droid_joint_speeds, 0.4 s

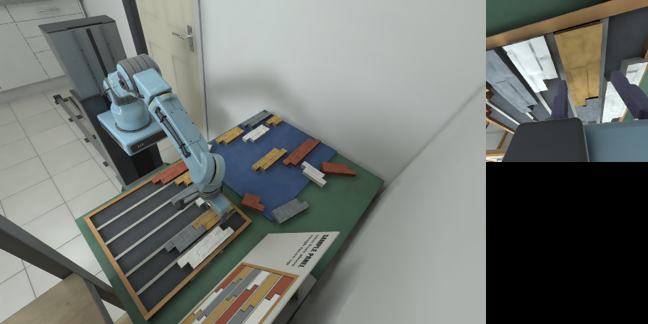R joints 8 53 5 68 -24 68 -110, 703 -60 53, 1 -1 -100, 100 -2 1, 60. Torso joints 499. Camera 1012 -289 700, -43 52 -74, 72 69 7

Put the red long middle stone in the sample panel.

[-0.24, -0.13, 0.08, 0.09, 0.00, -0.20, 0.17, 0.16, 0.000]
